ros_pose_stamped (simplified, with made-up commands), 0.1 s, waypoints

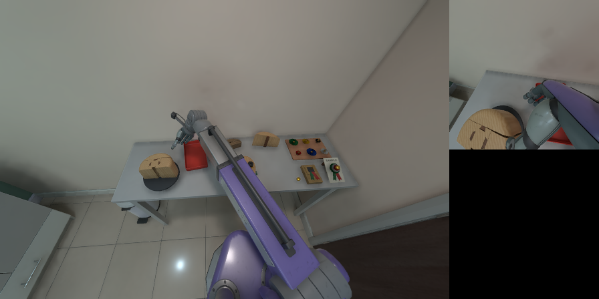R 419 602 193, -60 43 -67, 80 34 -49, 80, tips 15 0 122, 21 95 122, 4 95 123, -12 96 120, -28 95 102. Base. Camera 27 197 789, 58 20 -79, 33 -94 0
pose: {position: {x: 0.4188, y: 0.6025, z: 0.1935}, orientation: {x: -0.572, y: -0.713, z: 0.021, w: 0.405}}
gripper: {position: 0.0801}
thumb: {thumb_x: 0.0148, thumb_y: 0.0000, thumb_z: 0.1218}
index: {index_x: 0.0212, index_y: 0.0951, index_z: 0.1216}
middle: {middle_x: 0.0041, middle_y: 0.0952, middle_z: 0.1228}
ring: {ring_x: -0.0125, ring_y: 0.0958, ring_z: 0.1195}
little: {little_x: -0.0282, little_y: 0.0950, little_z: 0.1019}
base: {forward: 0.0000, left: 0.0000, turn_left: 0.000}

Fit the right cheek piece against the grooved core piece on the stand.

pose: {position: {x: 0.4767, y: 0.5273, z: 0.1835}, orientation: {x: -0.574, y: -0.769, z: 0.053, w: 0.275}}
gripper: {position: 0.0806}
thumb: {thumb_x: 0.0145, thumb_y: -0.0006, thumb_z: 0.1215}
index: {index_x: 0.0211, index_y: 0.0956, index_z: 0.1221}
middle: {middle_x: 0.0041, middle_y: 0.0949, middle_z: 0.1228}
ring: {ring_x: -0.0126, ring_y: 0.0955, ring_z: 0.1195}
little: {little_x: -0.0280, little_y: 0.0959, little_z: 0.1016}
base: {forward: -0.0002, left: -0.0002, turn_left: 0.000}
